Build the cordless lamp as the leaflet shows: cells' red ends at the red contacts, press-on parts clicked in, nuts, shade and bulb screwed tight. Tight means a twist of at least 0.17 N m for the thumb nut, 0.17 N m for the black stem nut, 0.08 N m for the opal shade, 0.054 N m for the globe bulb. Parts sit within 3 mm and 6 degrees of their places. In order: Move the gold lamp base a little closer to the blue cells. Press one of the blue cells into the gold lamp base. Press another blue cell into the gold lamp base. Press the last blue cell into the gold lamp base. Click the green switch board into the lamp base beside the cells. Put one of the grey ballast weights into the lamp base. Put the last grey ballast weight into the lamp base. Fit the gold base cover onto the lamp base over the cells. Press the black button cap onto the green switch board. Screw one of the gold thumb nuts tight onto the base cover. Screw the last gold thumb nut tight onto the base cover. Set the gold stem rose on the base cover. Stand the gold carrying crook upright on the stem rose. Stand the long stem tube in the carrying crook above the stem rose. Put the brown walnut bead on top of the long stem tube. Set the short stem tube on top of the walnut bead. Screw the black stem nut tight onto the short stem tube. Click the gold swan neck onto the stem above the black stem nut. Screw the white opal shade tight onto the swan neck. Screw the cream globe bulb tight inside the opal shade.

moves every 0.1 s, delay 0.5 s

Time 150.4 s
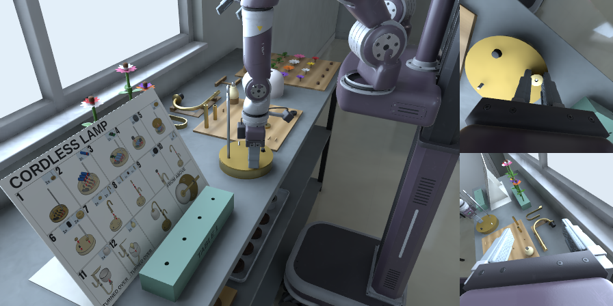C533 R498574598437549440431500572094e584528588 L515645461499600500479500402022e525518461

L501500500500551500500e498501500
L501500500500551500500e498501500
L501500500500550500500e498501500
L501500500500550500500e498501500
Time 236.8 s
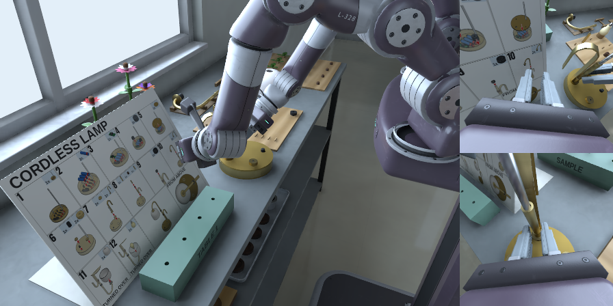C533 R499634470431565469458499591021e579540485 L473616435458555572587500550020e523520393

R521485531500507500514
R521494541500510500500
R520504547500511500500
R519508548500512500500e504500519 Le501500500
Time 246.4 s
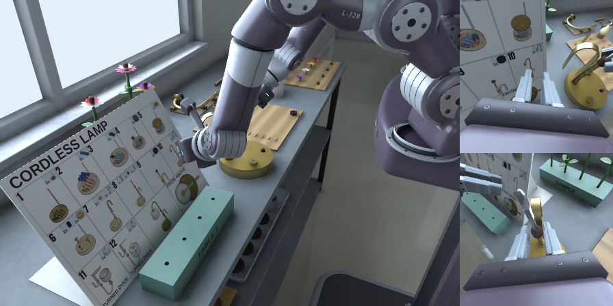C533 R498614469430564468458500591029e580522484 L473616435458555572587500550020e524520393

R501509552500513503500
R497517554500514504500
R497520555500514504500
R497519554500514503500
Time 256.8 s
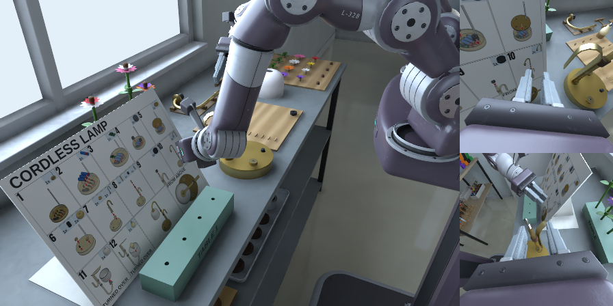C533 R494587481463548421410501543039e571524505 L473616435458555572587500550020e524520393

R499500552491535493500
R504504553491535492500
R510509553490535491500
R516513551489534491500
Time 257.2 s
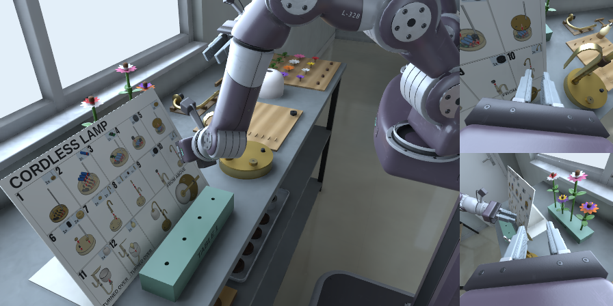C533 R486578498429542443443513581039e579516505 L473616435458555572587500550020e524520393

R522517549489533491500
R526521546489531490500
R529523542489530489500
R533525538489530489500
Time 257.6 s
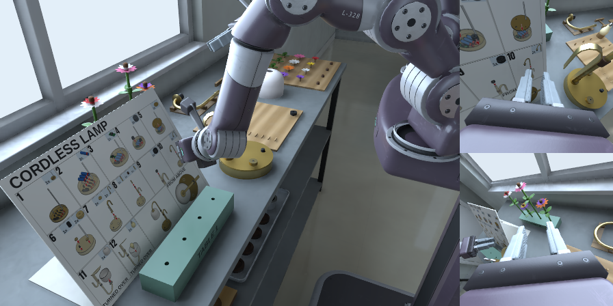C533 R486579518414545474486528595039e584513506 L473616435458555572587500550020e524520393

R536527533489529489500
R539529529488528489500
R541530524487528489500
R542530519487527489500
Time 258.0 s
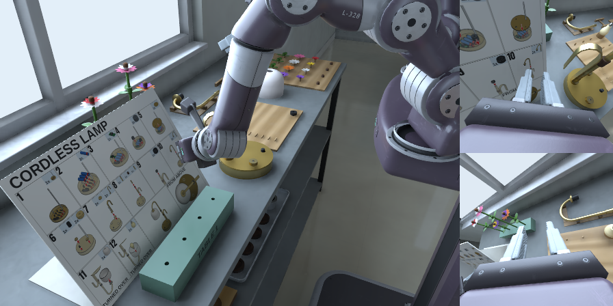C533 R498589542419557510541544580039e589510507 L473616435458555572587500550020e524520393

R537526513488523490500
R532523508489520491500
R527520504491516493500
R523516502493513494500
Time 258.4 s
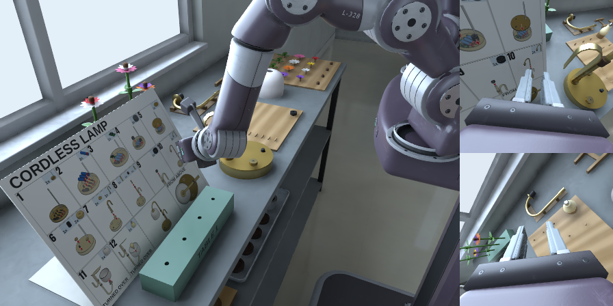C533 R514601554438573529576547545039e590510509 L473616435458555572587500550020e524520393

R520513500494511495500
R517512499494510496500
R515511499494509496500
R515510498495509496500
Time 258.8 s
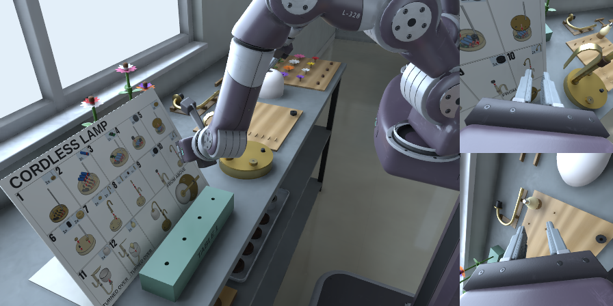C533 R528612559457585532590541512039e588509513 L473616436458555572587500550020e524520393

R515510497495509496500
R515510497494509496500
R518513496493511495500
R522517494491514494500
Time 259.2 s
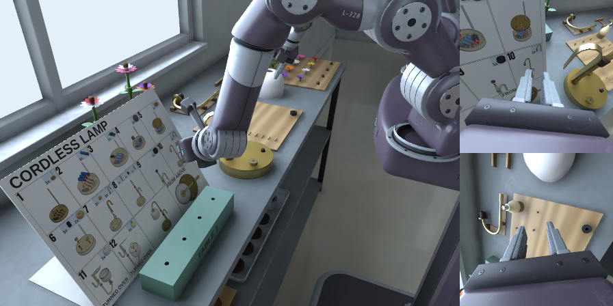C533 R536617559468590529593535494039e585508517 L473616435458555572587500550020e524520393

R529524489487519492500
R534530484483524491500
R530531484483523491500
R523529485486518493500
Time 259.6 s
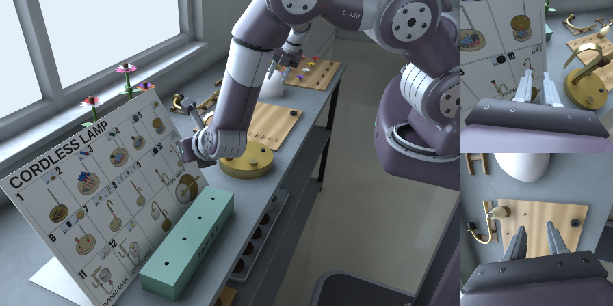C533 R542623557478594525593528476039e583509520 L473616435458555572587500550020e524520393

R514523491493511496500
R506515497
R502507499
R500501500500500500500
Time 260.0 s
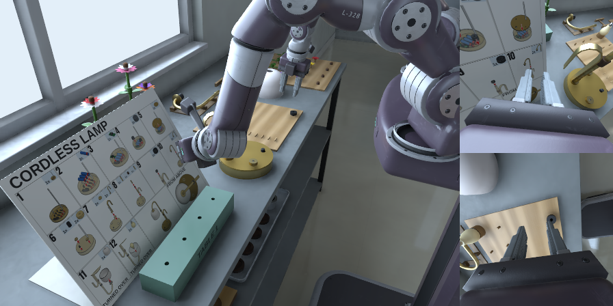C533 R555635552496600507582507444039e581516526 L473616436458555572587500550020e524520393

R500499500
hold
hold
hold
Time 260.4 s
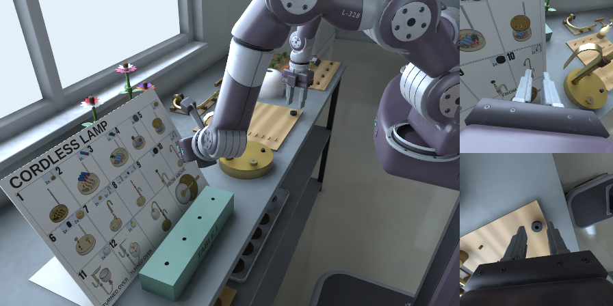C533 R559643549500600500577500436039e579521529 L473616436458555572587500550020e524520393

hold
R500499499
hold
hold
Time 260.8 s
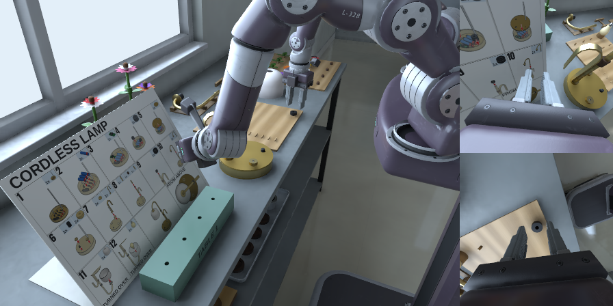C533 R558643549500600500577500436039e579522529 L473616436458555572587500550020e524520393

hold
R500508498
R499517496499499500500
R499517497
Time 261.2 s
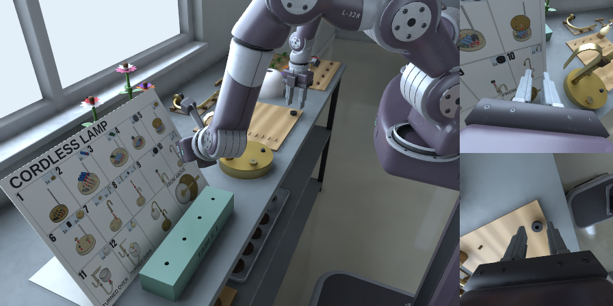C533 R558643549500600500577500436039e579522529 L473616436458555572587500550020e524520393

R501513498500500500500
R501507499
hold
hold
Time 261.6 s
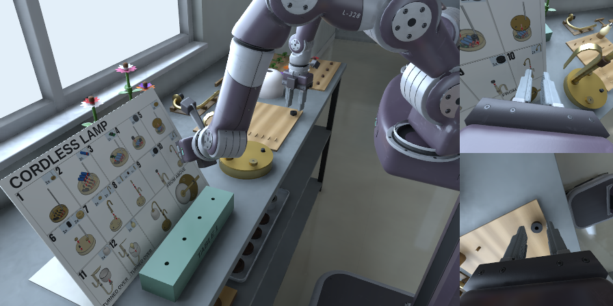C533 R558645549500600500577500436039e579523529 L473616435458555572587500550020e524520393

R501499500500500500477
hold
hold
hold
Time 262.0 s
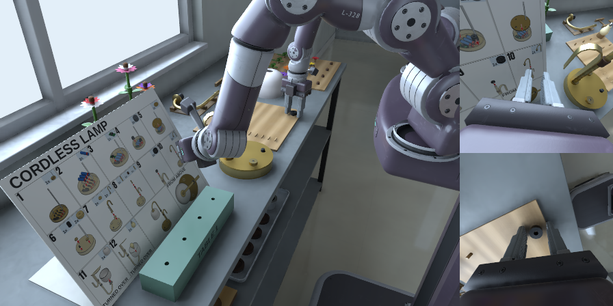C533 R558650548500600500577500436039e577528530 L473616436458555572587500550020e524520393

hold
R501499499500500500504
hold
hold
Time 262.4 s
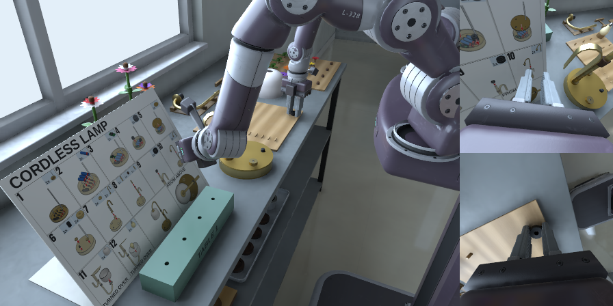C533 R558650548500600500577499436023e577528530 L473616436458555572587500550020e524520393

hold
hold
R501490500 L501490500
R501480500 L501482500
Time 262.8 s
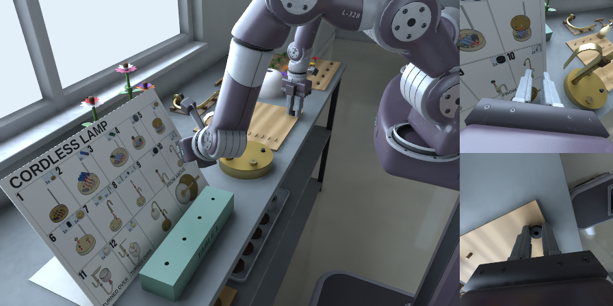C533 R558650548500600500577499436023e576528530 L473616436458555572587500550020e524520393

R501470500 L502482499
R501463500 L501485499
R501464500 L501491500
R501470499
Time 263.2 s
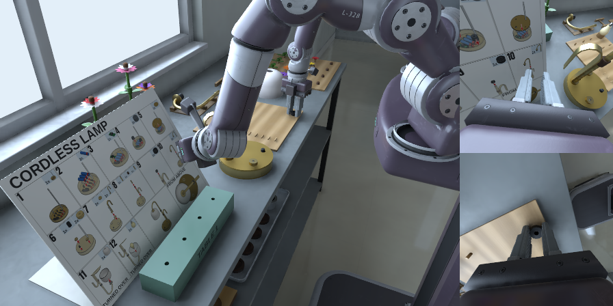C533 R558650548500600499577499436023e576528530 L473616436458555572587500550020e524520393

R500478500
R500486500500500500500
R501493500
hold
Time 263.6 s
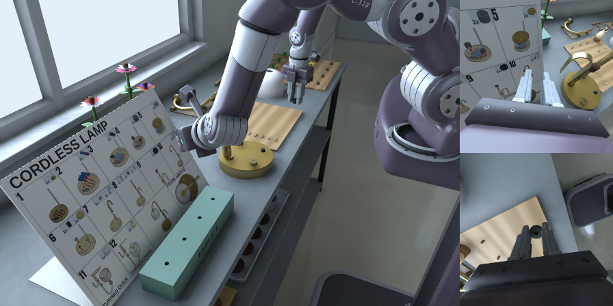C533 R558636548500600500577500436023e580518527 L473609435458555572587500550020e527515393

L501499499
hold
hold
R501499499
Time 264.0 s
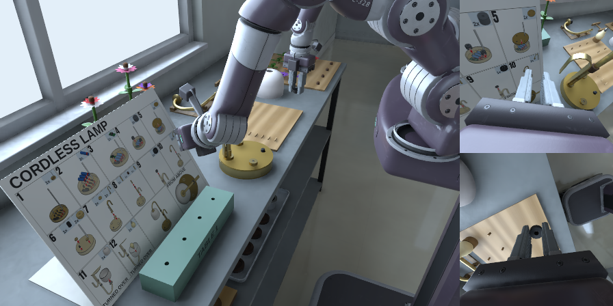C533 R558628548500600500577500436023e584511524 L473608436458555572587500550020e527514393

B501501504
B504503515
B508505530
B512508545
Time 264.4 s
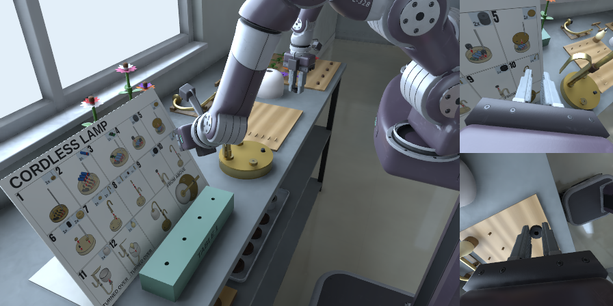C533 R558628548500600500577500436023e584511524 L473608435458555572587500550020e527514393

B515511557
B517513565
B518513569
B518513569
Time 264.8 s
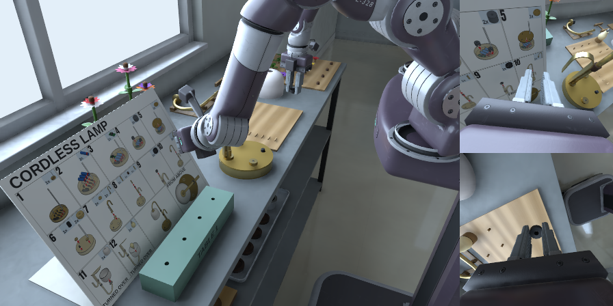C533 R553628546500600500579500439023e581511523 L472608431456555571585500553020e527514391

B517512564
B515511556
B512508545
B508506532
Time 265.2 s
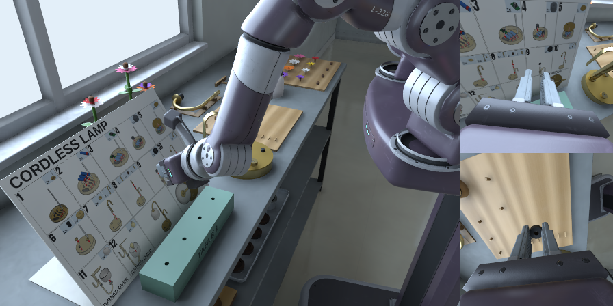C533 R521628527500600500590500456023e552511509 L465609397442555560572500569020e528514369

B504503516
hold
hold
hold
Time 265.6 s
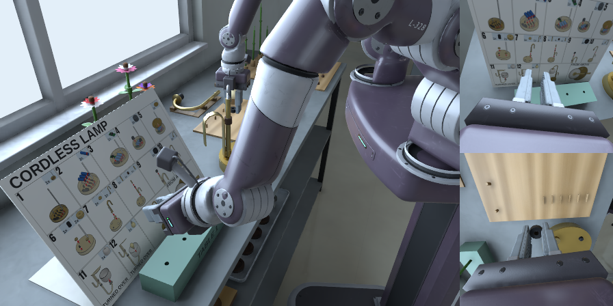C533 R500628507500600500596500471023e536511497 L466609371434555551561500580020e532514355

hold
hold
hold
hold
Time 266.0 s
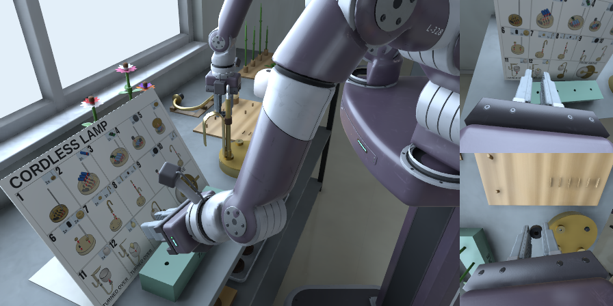C533 R495628502500600500597500475023e529510491 L467608364431555548557500582020e534514349

R492493501500493500500
R483485501500484500500
R480473494500472500500
R481462486500460500500
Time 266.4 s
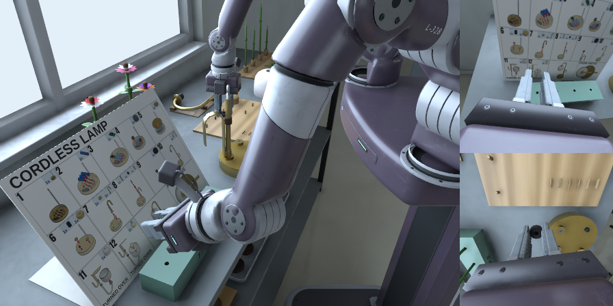C533 R495628502500600500597500475023e529511491 L466609364431555548557500582020e534514349

R489458478500455500500
R498457472499454500500
R504457470499454500500
R507459469500456500500
